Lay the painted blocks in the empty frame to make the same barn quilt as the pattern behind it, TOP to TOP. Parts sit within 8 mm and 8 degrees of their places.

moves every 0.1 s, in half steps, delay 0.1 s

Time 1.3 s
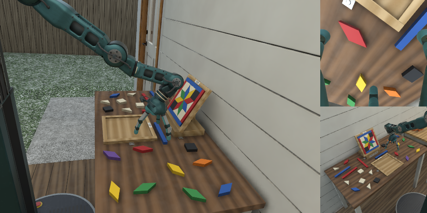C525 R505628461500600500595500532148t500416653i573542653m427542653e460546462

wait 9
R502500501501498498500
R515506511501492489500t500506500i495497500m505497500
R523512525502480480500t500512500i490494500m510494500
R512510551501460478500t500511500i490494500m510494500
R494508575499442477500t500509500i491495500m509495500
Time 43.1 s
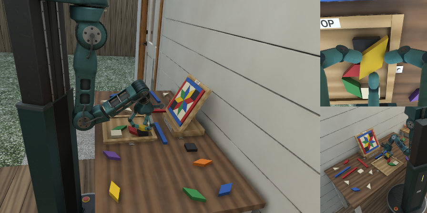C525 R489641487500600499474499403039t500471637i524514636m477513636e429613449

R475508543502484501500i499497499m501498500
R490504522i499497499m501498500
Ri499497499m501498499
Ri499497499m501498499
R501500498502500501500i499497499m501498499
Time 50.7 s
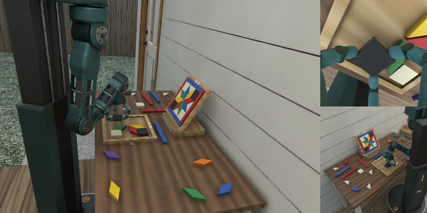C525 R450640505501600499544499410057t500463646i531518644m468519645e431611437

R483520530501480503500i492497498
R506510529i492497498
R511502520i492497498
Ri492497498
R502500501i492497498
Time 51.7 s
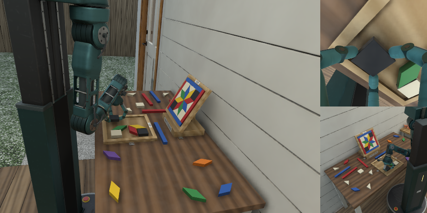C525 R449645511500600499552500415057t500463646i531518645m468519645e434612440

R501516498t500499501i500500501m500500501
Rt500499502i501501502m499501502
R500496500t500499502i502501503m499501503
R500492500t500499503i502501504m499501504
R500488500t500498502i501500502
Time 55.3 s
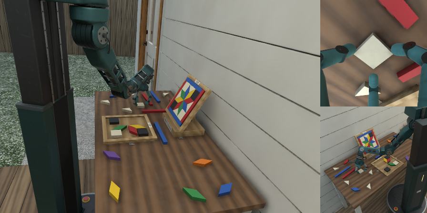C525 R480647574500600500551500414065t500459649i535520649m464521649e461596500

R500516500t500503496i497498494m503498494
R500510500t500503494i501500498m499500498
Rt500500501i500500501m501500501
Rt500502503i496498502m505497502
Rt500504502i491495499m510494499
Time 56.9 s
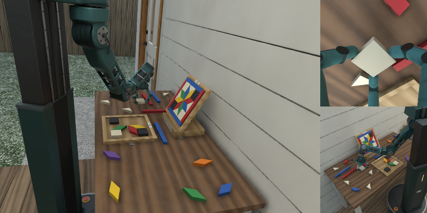C525 R480640567500600500553500415057t500463646i531518646m468519646e460599495

R503494377
R502504379
R503514382
R503518389
R502520400497502501500
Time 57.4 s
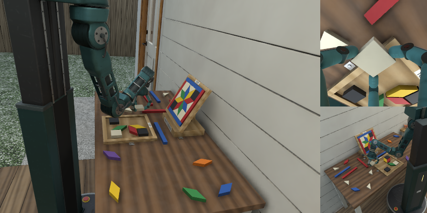C525 R481640533501600501553500415057t500463646i531518646m468519646e452611469

R502518428497504501500
R502512455
R502506480
hold
hold
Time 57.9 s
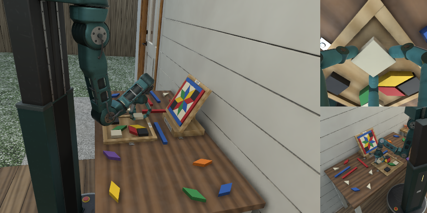C525 R481643519500600500552500414057t500463646i531518646m468519646e448612461

R500500500
R498502499
R500516500500502500500
R499530502t500505498i495497498m506496497
R499530502t500502499i498499499m502498499
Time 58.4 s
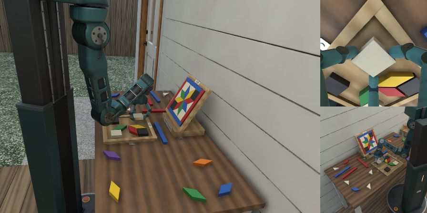C525 R481644519500600500551500414057t500463646i531518646m468519646e448612461

R500518500t500499501i500500501m500500501
R502504501t500499502i501500502m499500502
R500496500t500498503i501501503m499501503
R500490500
R500488500m500500502
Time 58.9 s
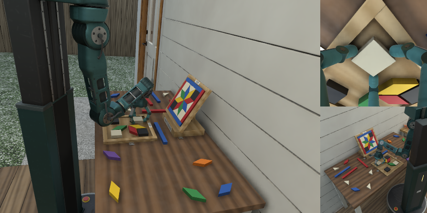C525 R481648519500600500551500414061t500461648i533519648m466520648e447613460

R500484500t500499501i501501501m499500500
R500482500t500499500i502501501
R500482500t500498499
R500482500i502501500m499501500
Rt500499500
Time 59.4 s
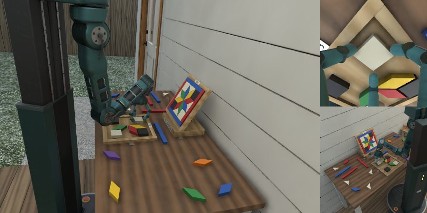C525 R481644519500600500551500414064t500459650i535520649m465520649e448612461

R500496500
hold
hold
R507486483500508500500t500504494i495497492m504498492
R519476463500518500500t500509489i492495487m508495487
R535478430500536500500t500509492i499499500m502499499
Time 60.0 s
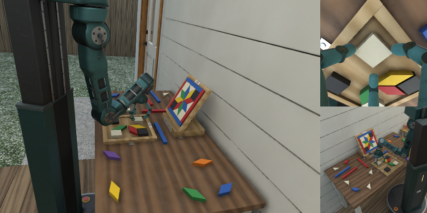C525 R482642518500600500549500413064t500459648i535520648m465520648e448612461

R549490402500554500500t500504499i497498500m503498500
R557494385500564500500t500498501i498499496m502499496
R559496381500568500500t500498499i498499494m502499494
R558498383498570499500t500500495i499499494m501499494
R558498383498572499500t500502497i501500500m499500500
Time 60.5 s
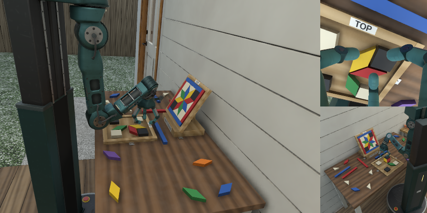C525 R494638494499600501505501400049t500466641i528516639m472516638e442613454

R559500384498572499500t500503499i496498499m503498499
R558502383498570499500t500502498i500500499m500500499
R560504382497568498500t500500501i498499498m502499498
R560504382496566500500t500500499i501501499m499501499
R560506382497564501500t500500499m499500500
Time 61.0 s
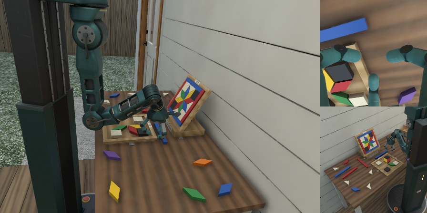C525 R509638464500600501445501417046t500468637i527515636m473515636e442613453

R560508382498560499500
R560510382498556499500
R560512382498554499500
R558514383498550499500
R558514383498546499500
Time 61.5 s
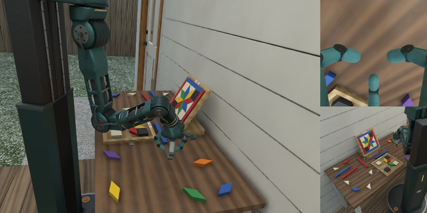C525 R525641430500600501408500461047t500468637i527516636m473516636e456611445

R559516384497542501500
R561516385496540500500
R557516392497536498500
R549514402498532499500
R536512429498522499500
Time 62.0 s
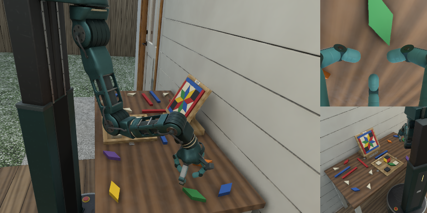C525 R538644404500600501400500493047t500468637i527516636m473516636e467607435

R523506456498512499500
R512502479498506499500
R506500494
R502500501498500499500
hold
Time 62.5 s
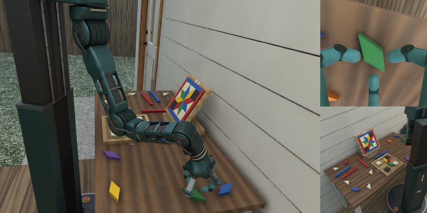C525 R544646392500600501400500505047t500468637i527516636m473516636e473603429

hold
R503504502
R505510503498498499500
R503514502
R499518502t500502500i498499500m502499500
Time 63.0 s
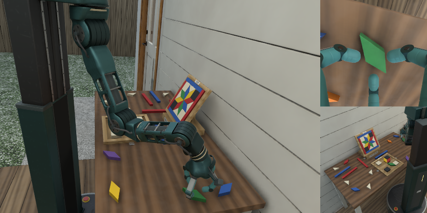C525 R544647393500600500400500504047t500468637i527516636m473516636e473603430

R500516500t500501500
R500514500t500502499i497498499m503498499
Rt500501500i499500500m500500501
hold
Ri500500501m500500501
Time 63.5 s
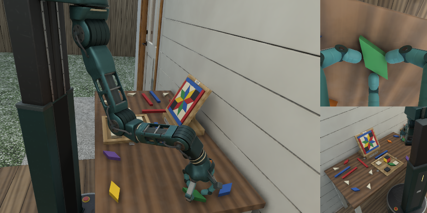C525 R544651393500600500400500504042t500470636i525515636m475514636e472603430

Rt500505500i496498501m504497500
hold
Rt500505500i501500500m505497500
Rt500501498i497498498m502499498
Rt500501498i494497497m503498497
hold
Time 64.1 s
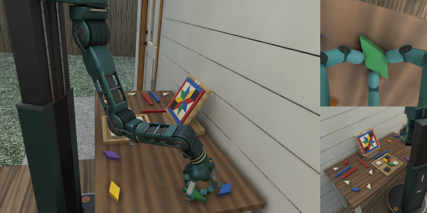C525 R544650393500600499400500504038t500474637i526515637m477513637e472603430

Ri495497498
Rm503499499
Rm503499499
Rm503499499
Rm503499499
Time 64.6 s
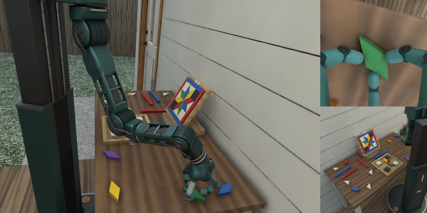C525 R544650393500600499400500504038t500473636i525515637m477513636e472603430

R500494500
R500482500
R495464509500498500500m503499499
R484452523500494500500m503499499
R467456555500486500500m503500499
